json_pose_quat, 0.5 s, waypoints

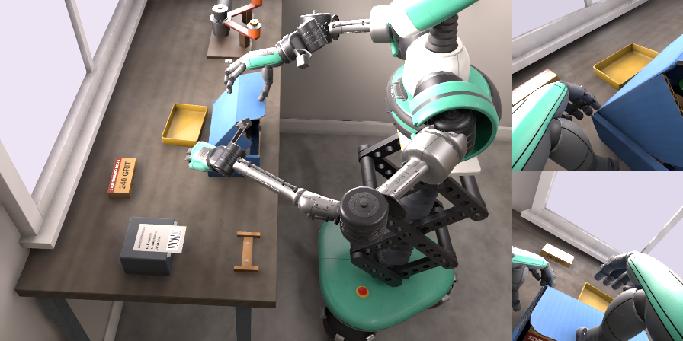R 511 28 1092, 31 15 -94, 95 -2 31, 70, tips 15 5 124, 21 89 125, 4 90 125, -12 90 121, -27 88 109. L 595 120 923, -14 -43 -89, -90 44 -7, 70, tips 15 -5 124, 21 -89 125, 4 -89 125, -13 -90 122, -27 -89 109. Base. Camera 444 1022 1905, 3 -66 -75, -100 -5 1
{"right": {"position": [0.511, 0.028, 1.092], "rotation": [0.056, 0.696, 0.697, 0.165], "gripper": 0.070, "thumb": [0.015, 0.005, 0.124], "index": [0.021, 0.089, 0.125], "middle": [0.004, 0.090, 0.125], "ring": [-0.012, 0.090, 0.121], "little": [-0.027, 0.088, 0.109]}, "left": {"position": [0.595, 0.120, 0.923], "rotation": [0.176, 0.509, -0.829, 0.153], "gripper": 0.070, "thumb": [0.015, -0.005, 0.124], "index": [0.021, -0.089, 0.125], "middle": [0.004, -0.089, 0.125], "ring": [-0.013, -0.090, 0.122], "little": [-0.027, -0.089, 0.109]}, "base": [0.000, 0.000, 0.000]}

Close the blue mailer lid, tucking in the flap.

{"right": {"position": [0.499, 0.028, 1.050], "rotation": [0.052, 0.697, 0.698, 0.157], "thumb": [0.015, 0.004, 0.124], "ring": [-0.012, 0.089, 0.122], "little": [-0.027, 0.091, 0.109]}, "left": {"position": [0.585, 0.120, 0.918], "thumb": [0.015, -0.004, 0.124], "middle": [0.004, -0.090, 0.125], "little": [-0.027, -0.092, 0.108]}}
